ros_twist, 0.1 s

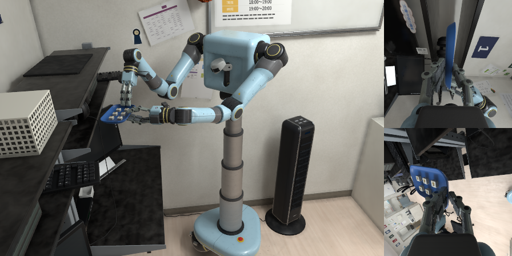R 653 -160 653, 56 31 -77, -68 -37 -64, 3. L 701 -86 646, 49 -87 -1, 1 0 100, 14. Camera 1476 893 1221, -68 -56 -47, -62 78 -3

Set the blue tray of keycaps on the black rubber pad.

right_twist: {linear: {x: 0.054, y: -0.040, z: 0.208}, angular: {x: 0.01, y: -0.01, z: 0.03}}
right_gripper: {position: 0.000}
left_twist: {linear: {x: 0.054, y: -0.041, z: 0.209}, angular: {x: 0.00, y: -0.02, z: 0.06}}
left_gripper: {position: 0.011}
